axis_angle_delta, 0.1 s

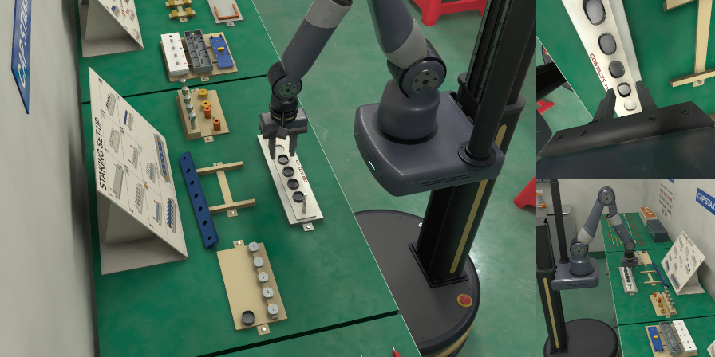R 376 -22 864, 1 -1 -100, 100 -1 1, 39. Base. Camera 698 1082 1925, -18 -68 -71, -97 25 0

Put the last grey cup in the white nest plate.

position: 1.8 4.1 1.2; rotation: 0.87 -0.18 0.47 0.1
base: 0.0 0.0 0.0
